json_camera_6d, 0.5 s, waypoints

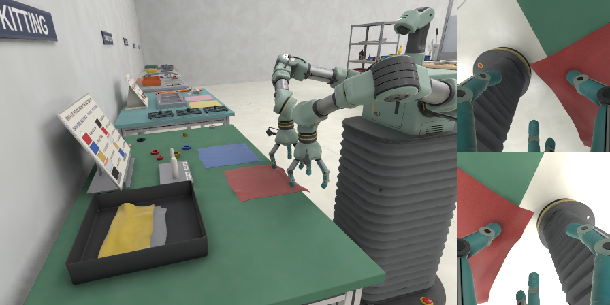R 243 40 1130, 13 92 38, 97 -20 16, 103, tips 0 -60 147, 51 30 147, -51 29 147. L 283 97 982, 13 92 38, -97 20 -16, 103, tips 0 60 147, 51 -29 147, -52 -29 147. Base. Camera 481, -5 -93 -37
{"right": {"position": [0.243, 0.040, 1.130], "rotation": [-0.220, -0.345, 0.912, 0.967, -0.202, 0.157], "gripper": 0.103, "thumb": [0.000, -0.060, 0.147], "index": [0.051, 0.030, 0.147], "middle": [-0.051, 0.029, 0.147]}, "left": {"position": [0.283, 0.097, 0.982], "rotation": [0.225, 0.343, -0.912, -0.966, 0.200, -0.163], "gripper": 0.103, "thumb": [0.000, 0.060, 0.147], "index": [0.051, -0.029, 0.147], "middle": [-0.052, -0.029, 0.147]}, "base": [0.000, 0.000, 0.000]}

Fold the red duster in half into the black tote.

{"right": {"position": [0.248, 0.042, 1.133], "rotation": [-0.219, -0.347, 0.912, 0.964, -0.221, 0.147], "gripper": 0.099, "thumb": [0.000, -0.053, 0.147], "index": [0.052, 0.030, 0.147], "middle": [-0.051, 0.030, 0.147]}, "left": {"position": [0.290, 0.099, 0.983], "rotation": [0.221, 0.341, -0.914, -0.964, 0.220, -0.151], "gripper": 0.088, "thumb": [0.000, 0.052, 0.148], "index": [0.051, -0.030, 0.147], "middle": [-0.051, -0.030, 0.147]}, "base": [0.000, 0.000, 0.000]}
